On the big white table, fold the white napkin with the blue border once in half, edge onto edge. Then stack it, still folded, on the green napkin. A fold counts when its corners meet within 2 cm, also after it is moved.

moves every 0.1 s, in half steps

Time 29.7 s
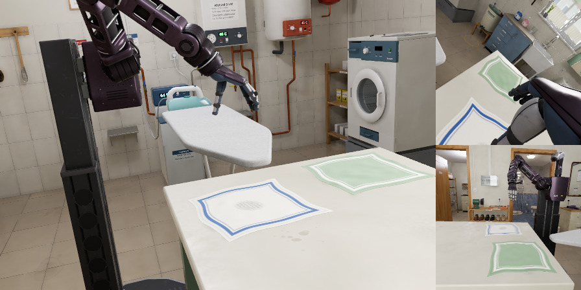C515 R506543498500600500597500525080t513490603i518589604m503590605r489590602l476588586e430460493

R500500502
hold
Ri501500500r500491501l500498501
Rm501500500r500464495l502480506
Ri502500500m502500500r502446473l505455497
Rr502456456l506448473
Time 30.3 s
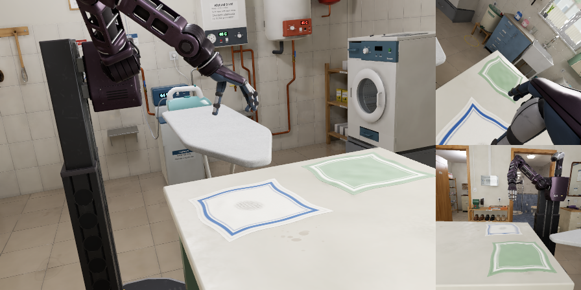C515 R506543498500600500597500525080t513490603i519589604m504590605r489553596l478566591e430460492

Rl503468461
Rl502489470
Rl500500486
Rt500501500i500499500m500499500r500501495l501500495
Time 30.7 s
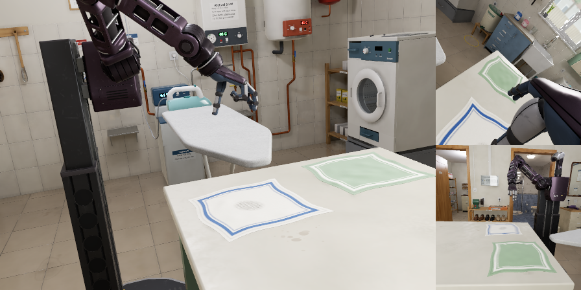C515 R506543498500600500597500525080t513489603i520589604m505590605r491533559l482532553e430460492

R488516499500508500500t500512501i500485501m500488500r500501496
R470542496500522500500
R456562493500532500500t500514501i500487500m500488500
R452570491500536500500t500507500i500496500m500489500
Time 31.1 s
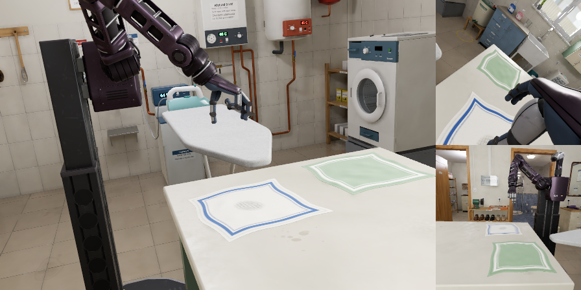C515 R501550497500600501599500514062t513502604i520574605m505578605r491534556l482533550e432459494

R453570489498536500500t500506500i500496500m500495500
R451570489498536500500t500504500m500495500
R451570489498536500500t500510500i500495500r500500499l500500499
R450570491500536500500t500502500i500499500m500499500r500501500
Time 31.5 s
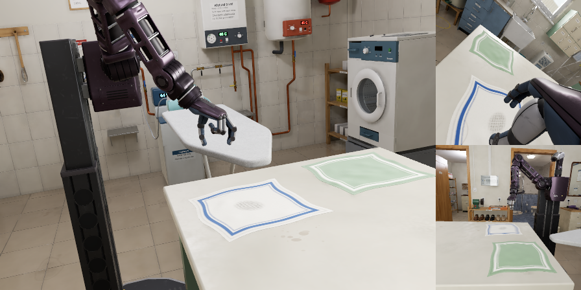C515 R491564495501600500599499489048t513509605i520570605m505571605r491534555l482533550e438461493

R452568491500534502500t500511499i500494500m500494499r500500499
R456562491500532502500t500497500i500501500m500499500r500500501
R462552492500528500500m500501500l500500501
R470544494498522500500
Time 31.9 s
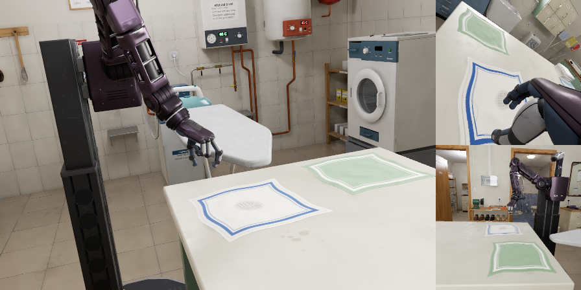C515 R483576492500600500595500468044t513511605i520568605m505568605r492534556l482533550e442469487

R480528499498514500500
R490514501
R498502502500502500500r500500499
hold
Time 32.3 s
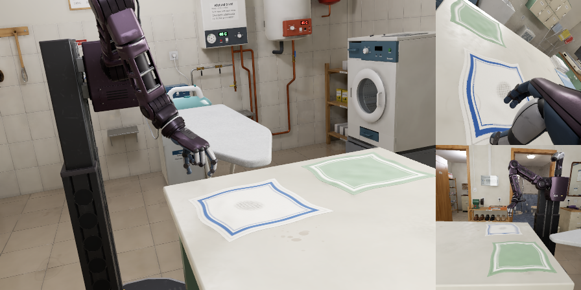C515 R480580492500600500593500462048t513509605i520570605m505570605r492534556l482533550e442473485

hold
hold
hold
R502500504
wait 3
R496530504
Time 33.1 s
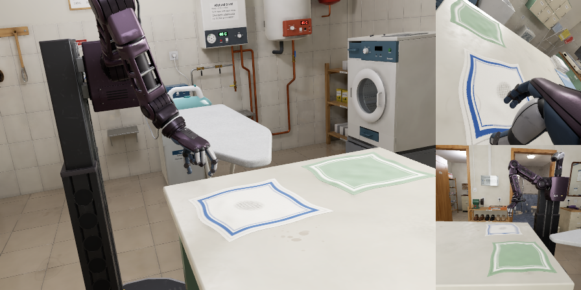C515 R480580492500600500593500462048t513509605i520570605m505570605r492534555l482533550e443473485

R492560504
R492570504
R494556502
R496532504
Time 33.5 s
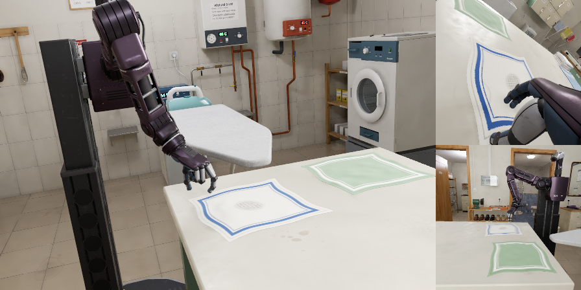C515 R479592492500600500593500462048t513509605i520570605m505570605r492534555l482533550e445485479

hold
hold
hold
hold
R502510502
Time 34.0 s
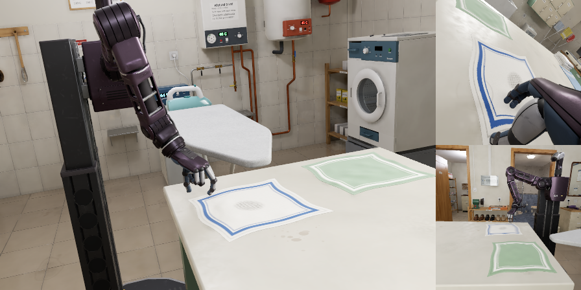C515 R478593492500600500593500462048t513509605i520570605m505570605r492534555l482533550e445487479

R502526502
R500532502
R500524502
R500514502
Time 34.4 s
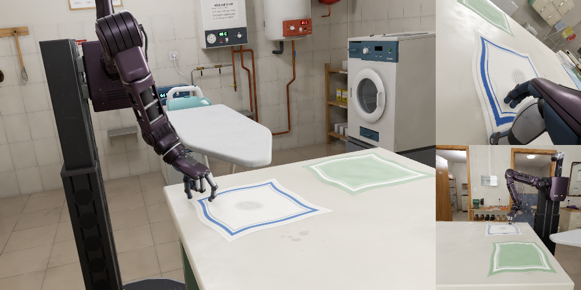C515 R479598492500600500593500462048t513509605i520570605m505570605r492534555l482533550e446492478

R500510502
R500510502
hold
hold
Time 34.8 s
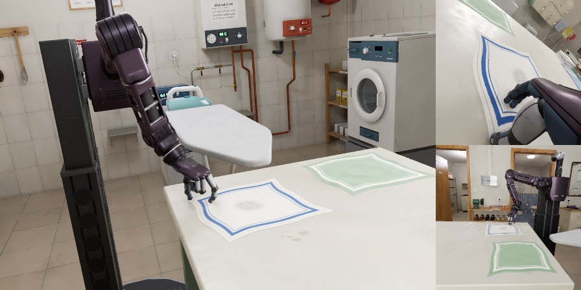C515 R479598492500600500593500462048t512509604i520570605m505570605r492534555l482533550e446493477

R500510502m500499500
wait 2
Rt500505500i500495500m500495500
hold
R500508502
Ri500495500m500495500
Rt500505500i500495500
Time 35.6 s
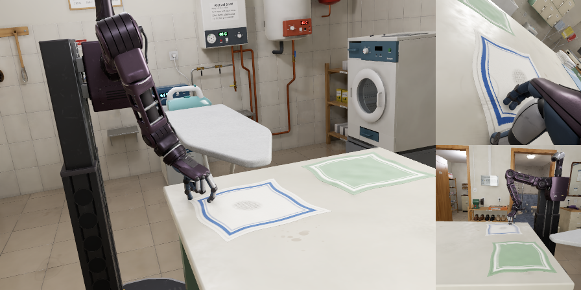C515 R479598492500600500593500462044t512509604i520566605m505566605r492534555l482533550e446493477

Rt500501500i500495500m500495500
R500510502i500495500m500495500
Ri500495500
Ri500495500m500495500
Ri500495500m500495500
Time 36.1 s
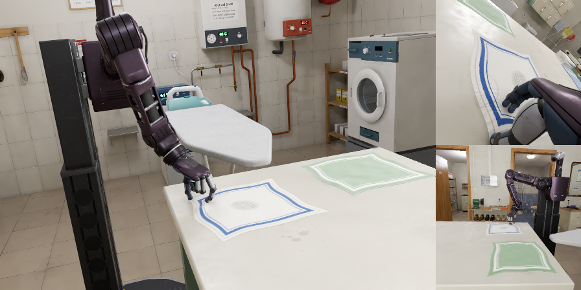C515 R479598492501600500593499462038t512509604i520561605m505559605r492534555l482533550e446493477

R500508502i500495500m500495500
Ri500495500m500495500
Ri500495500m500495500
R498510502i500495500m500495500
Ri500495500m500495500
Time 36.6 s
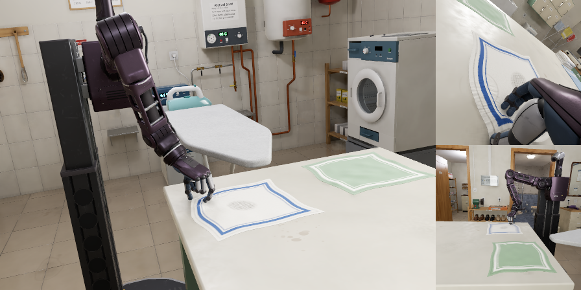C515 R479598492501600500593499462033t512508604i520556605m505553605r492534555l482533550e446493477

Ri500495500m500495500
Ri500495500m500495500
Ri500495500m500495500
R498508504i500495500m500495500
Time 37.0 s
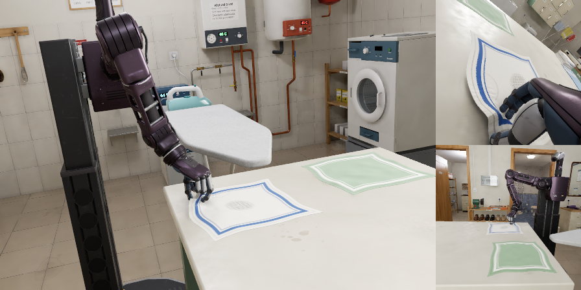C515 R479598492501600500593499462027t512508604i520550605m505547605r492534555l482533550e446493477

Ri500495500m500495500
Rt500501500i500495500m500495500
R498510502i500495500m500495500
Ri500495500m500495500
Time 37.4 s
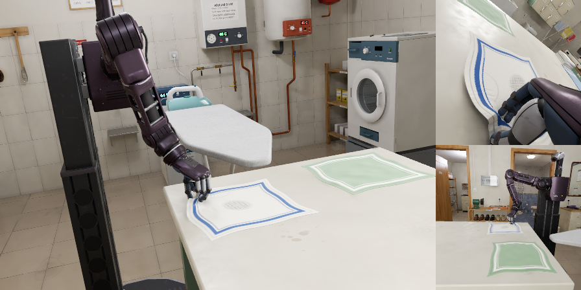C515 R479598492501600500593499462021t512508604i520543605m505541605r492534555l482533550e446493477

Ri500495499
Rt500508500i500499500m500499500
R500508502t501515499i499497499m499497499r500500499l500500498
Rt501521498i498495498m499495497r500500497l501500498
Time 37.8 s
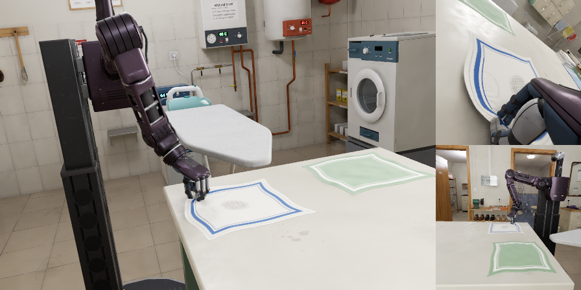C515 R478598493500600500593500462014t512511604i520539605m505537605r492534555l482533550e446493477

Rt502521497i498493497m499493497
Rt502517497l501501498
Rt501512497i499496498m500497498r500500498
R502508502t501513497r500500498l500500498
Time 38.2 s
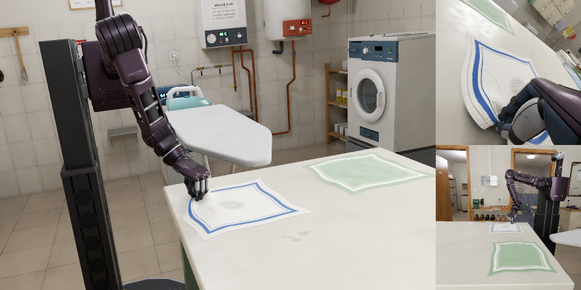C515 R478598492500600500593500462000t513523603i518533602m505534603r492534552l482533547e446493477

Rr500500498l500500498
Rr500500498
Rr500500498l500500498
Rr500501498l500501498
Rr500501498
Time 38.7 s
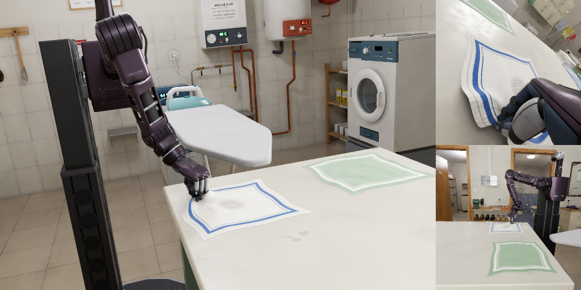C515 R478598492500600500593500462000t513525603i518533602m504535603r492534549l482534544e446493477

hold
R504506500r500501499l500501499
R506498500
R508490500
R510482501r500501499
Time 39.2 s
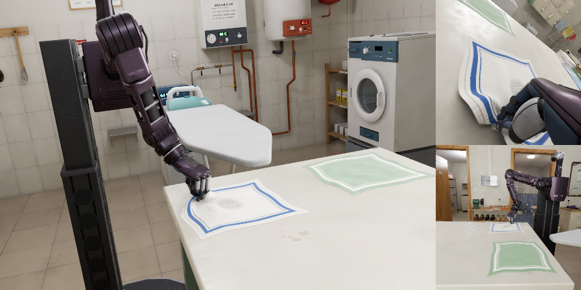C515 R479598492500600500593500462000t513526603i519534602m504535603r492535548l482535543e446493477

R510476501
R510476499
R510478497
R508486498
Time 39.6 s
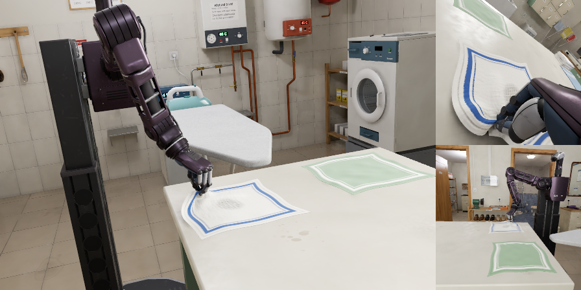C515 R481593491500600500593500462000t513527603i519534602m504535603r492536547l482535543e445488479

hold
hold
hold
R512494501502494506500
R526486500503486514500
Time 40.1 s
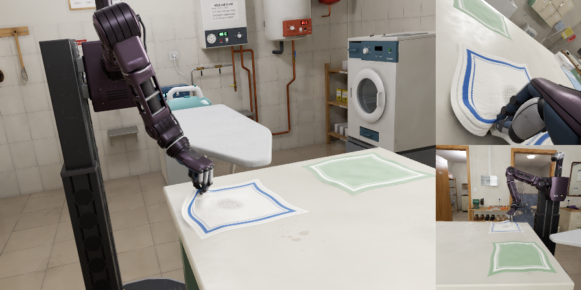C515 R482593491499600500593501463000t513527603i519534602m504535603r492536547l482535543e445487479

R536480498505482520500
R540478496507480522500
R545480491509486523500
R549482481509496521500
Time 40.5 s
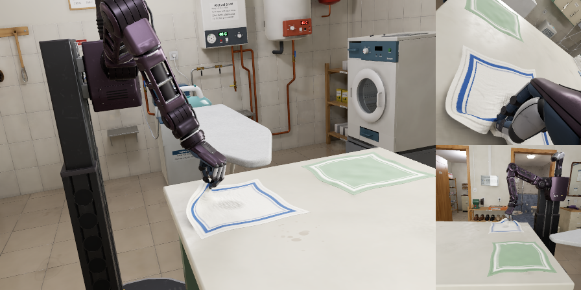C515 R489589490485599504595516474000t513527603i519534602m504535603r492536547l482535543e450480483

R556484469507508520500
R558488465505514520500
R541492478503512514500
R519496491
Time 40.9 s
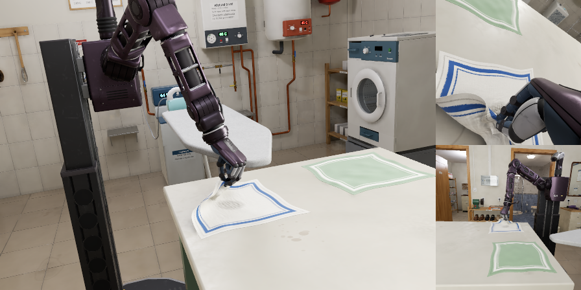C515 R499587484472596509591529470000t514527603i519534602m504535603r492536547l482535543e464476492

hold
hold
hold
hold
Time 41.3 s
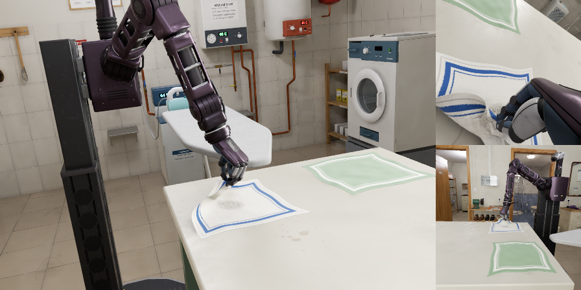C515 R499586484472596509590529469000t514527603i519534602m504535603r492536547l482535543e465476493

hold
R498500504
hold
R498500502
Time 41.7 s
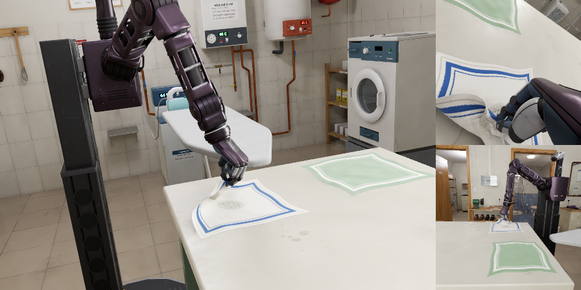C515 R499586484472596509590529469000t514527603i519534602m504535603r492536547l482535543e465476493

hold
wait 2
R508492492500508498500
R521486483498516494500
R532480472496524492500
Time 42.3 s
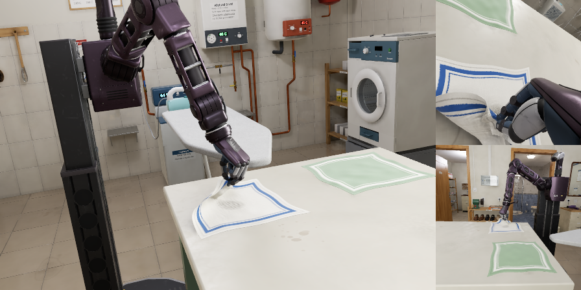C515 R500585482474596510589528465000t513527603i519534602m504535603r492536547l482535543e465476493

R536478468494530492500
R536474464493532490500
R534474462493532490500
R530474462493532488500
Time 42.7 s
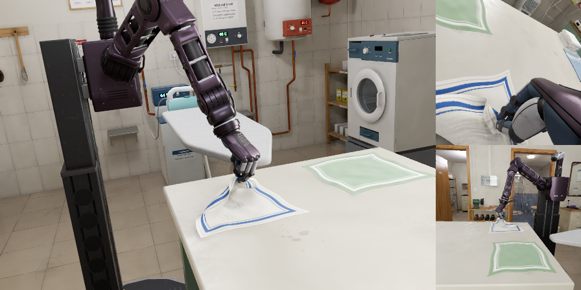C515 R508581475483598511582521446000t513527603i519534603m504535603r492536547l482535543e468474496

R526474463491532489500i498498499
R522474463491532489500
R522474465491530489500
R513484479494520494500i499496498
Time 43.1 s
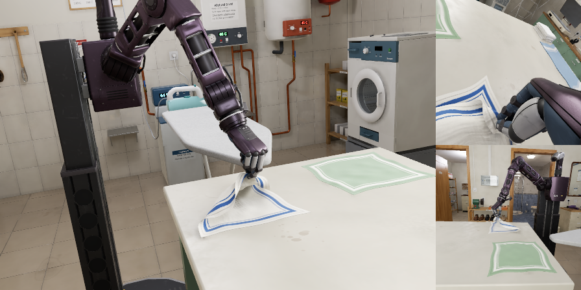C515 R513576468492599509569512429000t513527603i518535603m504535603r492536547l482535543e471473499

R504492492496510496500
hold
R498500502
Ri498498499
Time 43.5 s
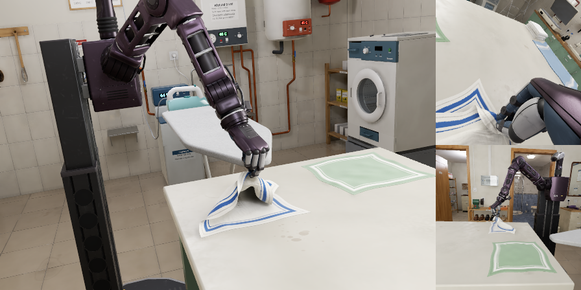C515 R514575466494600507566510426000t513527603i519534603m504535603r492536547l482535543e471473500

hold
hold
Ri499496498
hold
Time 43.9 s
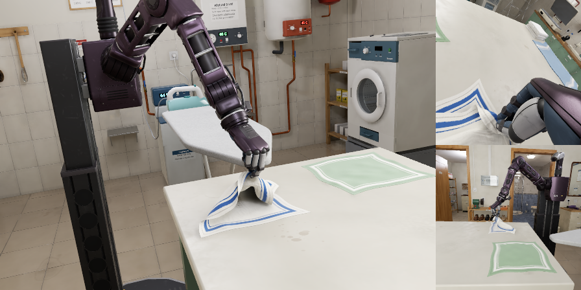C515 R514576466494600507566510426000t513527603i518535603m504535603r492536547l482535543e471473500

hold
Ri498497499
hold
hold
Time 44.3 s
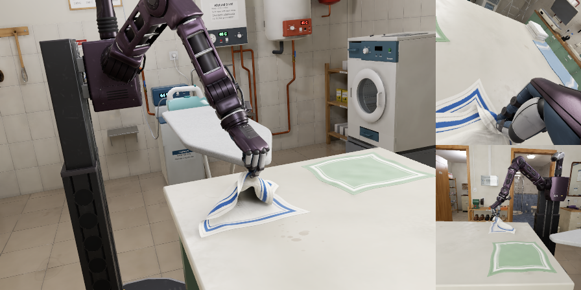C515 R514576466494600507566510426000t513527603i518534603m504535603r492536547l482535543e471473500

Re492504492
Re485504485
Re481506479
Re479508477
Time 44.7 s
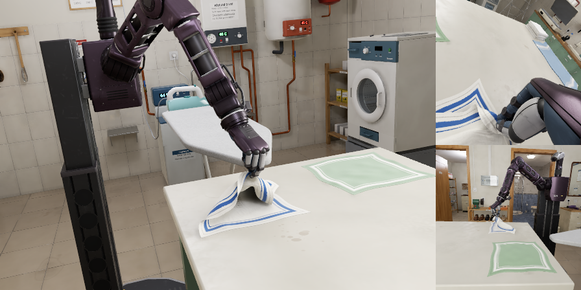C515 R514576466494600507566510426000t513527603i518534603m504535603r492536547l482535543e469473498

Re473510474
Re470514470
Re464516466
R498498502e460522462
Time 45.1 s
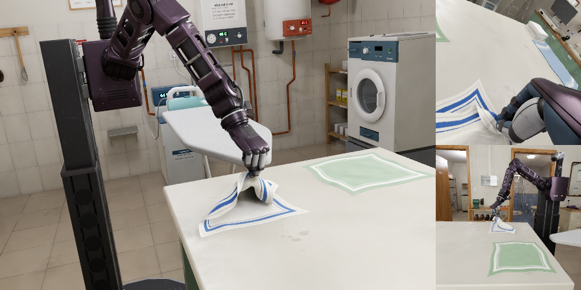C515 R514575466494600507566510426000t513527603i518534603m504535603r492536547l482535543e463475492

Re454528459
Re454534459
Re454538461
R500498502e458540465
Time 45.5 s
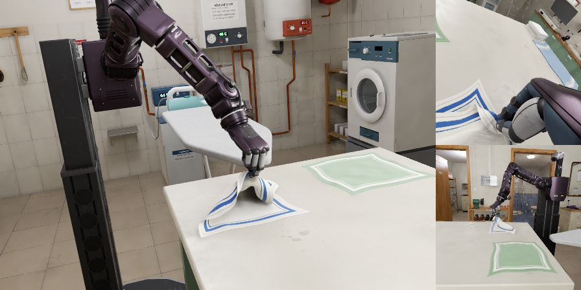C515 R514575466494600507566510426000t513527603i518534603m504535603r492536547l482535543e454480484

R504490494500506502500e473528478
R511478485500512500500
R514466475500520500500
R516458467498526500500
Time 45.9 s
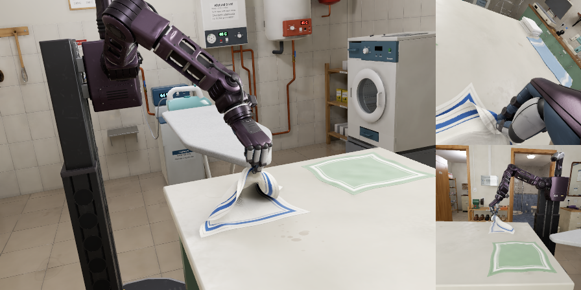C515 R516571462494600508559510420000t513527603i518534603m504535603r492536547l482535543e451483482

R510462469498532500500
R502470474498534500500
R493478478496534498500
R487484481494534498500
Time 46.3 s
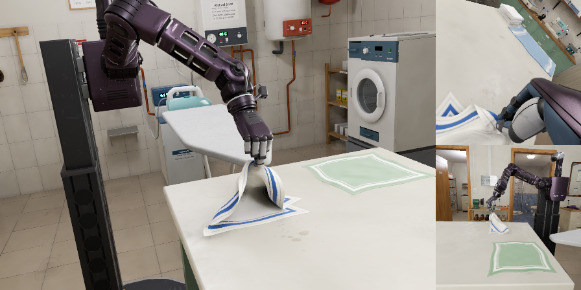C515 R516566457497600508540508409000t513527603i518534603m504535603r492536547l482535543e451482483

R485486481494534498500
R485486483494536500500
R483486483496536500500e510494507
R483486483496534500500
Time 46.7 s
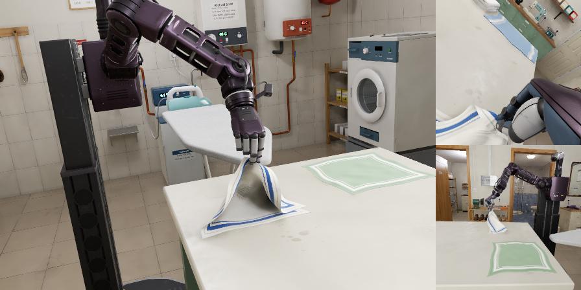C515 R513563453499600505517505402000t513527603i518534603m504535603r492536547l482535543e453481484

R489490489496522498500
hold
hold
hold
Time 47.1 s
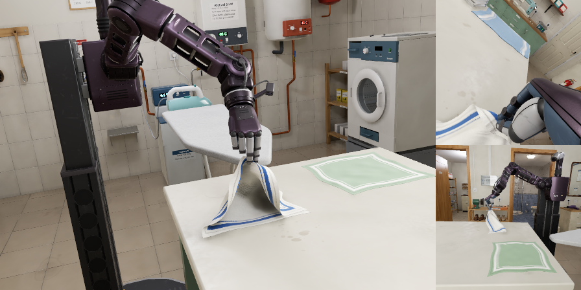C515 R512562452500600504510504401000t513527603i518534603m504535603r492536547l482535543e453480484

R500498502
hold
hold
hold
hold
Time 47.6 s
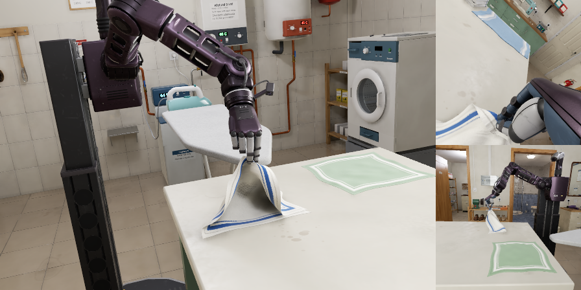C515 R512562451500600504510504401000t513527603i518534603m504535603r492536547l482535543e453480485

hold
hold
hold
R486508503498504500500
R472518502496508500500
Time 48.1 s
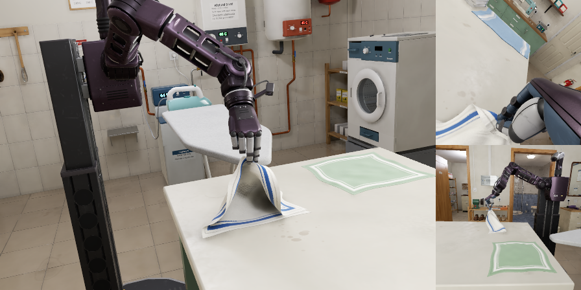C515 R511563451500600503509503400000t513527603i518534603m504535603r492536547l482535543e453480485

R458530504492510500500
R450538505492512500500
R447548509492514502500
R449554513496514502500
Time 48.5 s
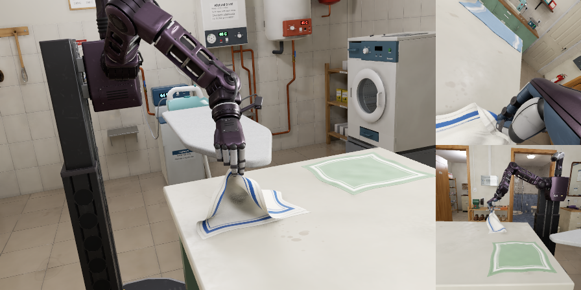C515 R503570452500600498502498400000t513527603i518534603m504535603r492536547l482535543e452480484

R453560517498512500500
R457562517498512500500
R457562517498512500500
R459558514500512500500
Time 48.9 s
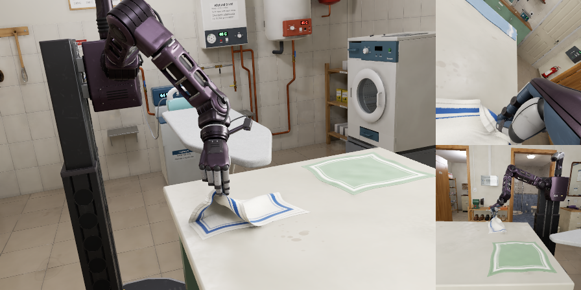C515 R494582455500600497493497400000t513527603i518534603m504535603r492536547l482535543e453486482

R473538510
hold
hold
hold
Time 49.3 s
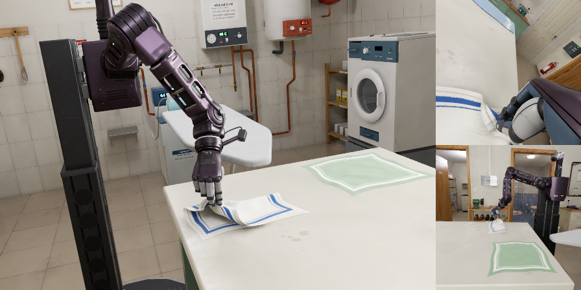C515 R490587456500600497490497401000t513527603i518534603m504535603r492536547l482535543e453489481

hold
hold
hold
R500498500
hold
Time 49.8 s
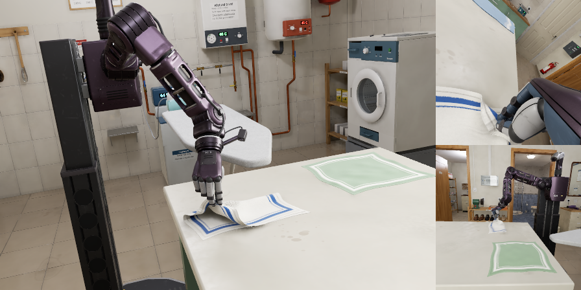C515 R490587456500600497490497401000t513527603i518534603m504535603r492536547l482535543e453489481

hold
hold
R491508487506500500500
R484520473514500499500
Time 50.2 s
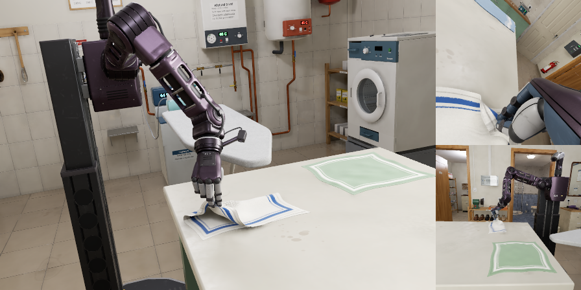C515 R489588454500600500490500401000t513527603i518534603m504535603r492536547l482535543e452489481

R478528467520500499500
R482528471520500497500
R485526479516500497500
R491520487512500499500
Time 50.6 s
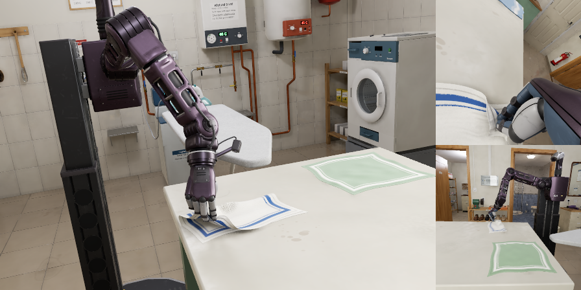C515 R486593449502599512490512401000t513527603i518534603m504535604r492536547l482535543e451491480

R494512496508500500500
hold
hold
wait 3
Rt500503499i503507503m501502500r500500501l500500501
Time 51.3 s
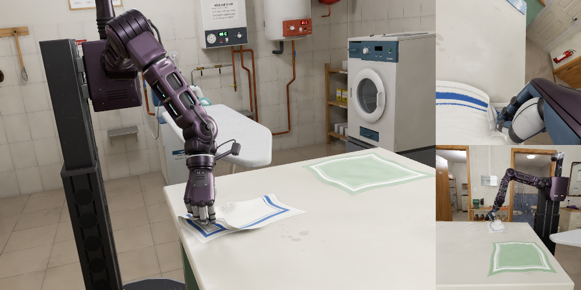C515 R486595448501599515490515402000t513527603i518534603m504535604r492536547l482535543e451492479

Rt499492501i504520504m501518503r500499505l501498503
Rt499485501i503527503m501532503l501498506
Rt499484501i500526500m501526501r500498507
Rt500490501i499514499m501516499r500499504
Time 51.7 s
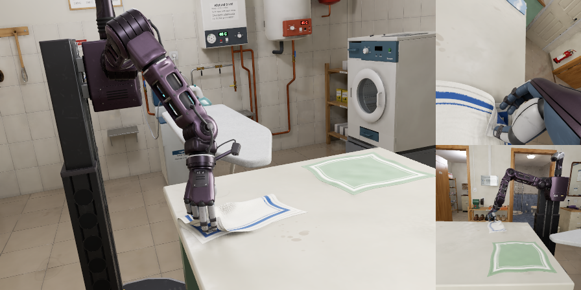C515 R486595448501599515490515402032t513515604i521559606m505562606r492534553l482533548e451492479

Ri499509499
Rm500503500r500500501l500500501
hold
hold
